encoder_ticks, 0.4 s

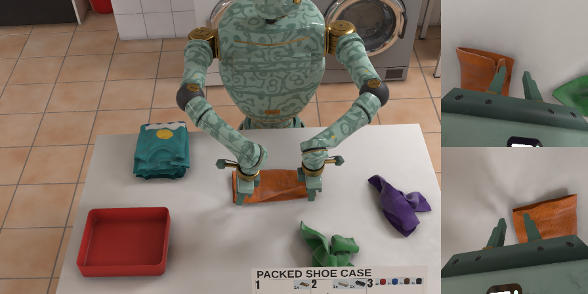R joints 108 9 -108 60 -119 110 102, 617 -120 40, -7 -24 -97, -100 -2 7, 36. L joints 105 18 -98 69 129 -103 -6, 605 110 39, -8 -1 -100, 100 4 -8, 36. Torso joints 208. Base. Camera 1803 -31 1455, -70 -8 -71, -4 100 -8
3282,2153,823,2729,689,3299,3210,36,3239,2258,933,2830,3515,881,1979,36,208,0,0,2048

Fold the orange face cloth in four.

3331,2244,872,2874,695,3274,3247,36,3299,2302,931,2944,3506,885,2070,36,208,0,0,2048
